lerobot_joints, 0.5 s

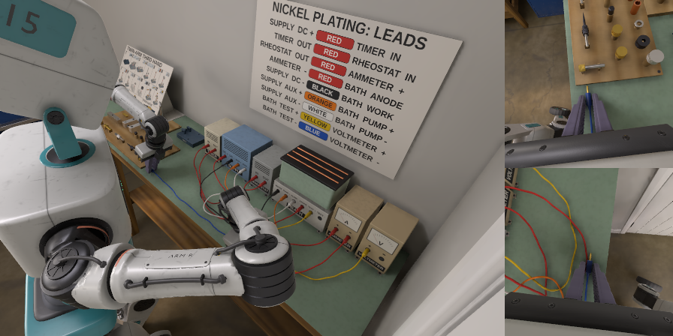R joints 110 36 -124 118 -103 72 -22, 451 -201 18, 27 -19 -95, -94 -29 -21, 17. L joints 106 70 -121 136 -100 97 -5, 278 364 16, -12 36 -93, 95 32 1, 17. Torso joints 338. Base. Camera 137 -598 778, 42 65 -63, 87 -49 7
{"right_j1.pos": 110.3, "right_j2.pos": 36.1, "right_j3.pos": -123.5, "right_j4.pos": 118.3, "right_j5.pos": -103.4, "right_j6.pos": 72.0, "right_j7.pos": -22.2, "right_grip.pos": 13, "left_j1.pos": 106.1, "left_j2.pos": 69.7, "left_j3.pos": -121.3, "left_j4.pos": 135.9, "left_j5.pos": -100.3, "left_j6.pos": 97.0, "left_j7.pos": -5.4, "left_grip.pos": 13, "t1.pos": 338.0, "forward.pos": 0.0, "left.pos": 0.0, "turn_left.pos": 0.0}

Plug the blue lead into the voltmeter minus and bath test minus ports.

{"right_j1.pos": 110.2, "right_j2.pos": 36.2, "right_j3.pos": -123.7, "right_j4.pos": 118.4, "right_j5.pos": -103.7, "right_j6.pos": 71.8, "right_j7.pos": -22.1, "right_grip.pos": 0, "left_j1.pos": 106.1, "left_j2.pos": 69.7, "left_j3.pos": -121.3, "left_j4.pos": 135.9, "left_j5.pos": -100.2, "left_j6.pos": 97.1, "left_j7.pos": -5.4, "left_grip.pos": 0, "t1.pos": 337.7, "forward.pos": 0.1, "left.pos": 0.0, "turn_left.pos": 0.0}
